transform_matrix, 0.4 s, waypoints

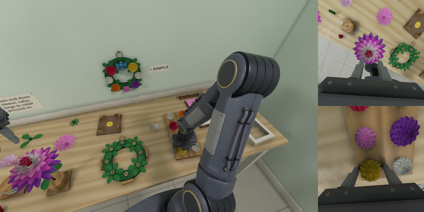R 300 -307 36, 0 0 -100, -35 -94 0, 67. L 447 267 343, 0 0 -100, 20 -98 0, 36. Base. Camera 44 -38 723, 62 -33 -72, -47 -88 0
right matrix: 0.937 -0.350 -0.001 0.300 -0.350 -0.937 -0.004 -0.307 0.001 0.004 -1.000 0.036; gripper: 0.067
left matrix: 0.980 0.198 -0.004 0.447 0.198 -0.980 -0.002 0.267 -0.004 0.001 -1.000 0.343; gripper: 0.036
base: 0.000 0.000 0.000

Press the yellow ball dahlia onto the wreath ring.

right matrix: 0.937 -0.350 -0.002 0.301 -0.350 -0.937 -0.004 -0.307 0.000 0.004 -1.000 0.036; gripper: 0.042
left matrix: 0.980 0.198 -0.004 0.447 0.198 -0.980 -0.003 0.267 -0.005 0.002 -1.000 0.343
